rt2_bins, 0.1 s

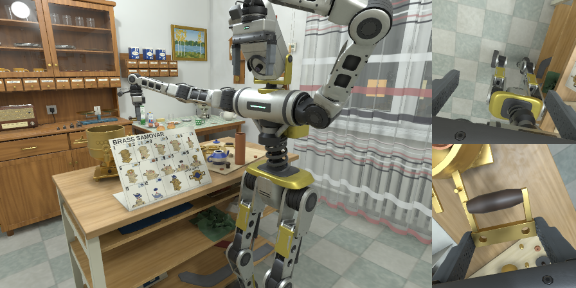R 285 -732 286, 0 0 -100, -30 -95 0, 76. L 308 148 528, 0 0 -100, 0 -100 0, 110. Base. Camera 840 647 524, -61 -75 -27, -78 63 -1

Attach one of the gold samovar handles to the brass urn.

0 128 128 128 128 128 128 103 128 128 128 128 128 128 0 150 128 128
